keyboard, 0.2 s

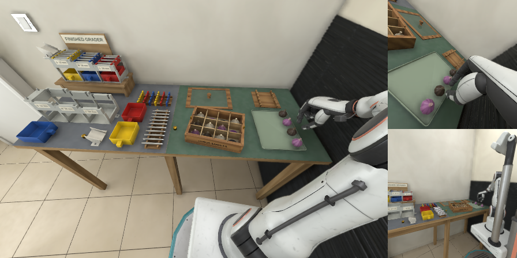R 532 523 466, -1 100 8, -19 -8 98, 4, tips 21 48 176, 22 85 178, 9 62 105, -14 58 94, -30 56 85. Base. Camera 614, 0 77 64, 100 0 0

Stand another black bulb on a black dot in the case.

> a5 f5
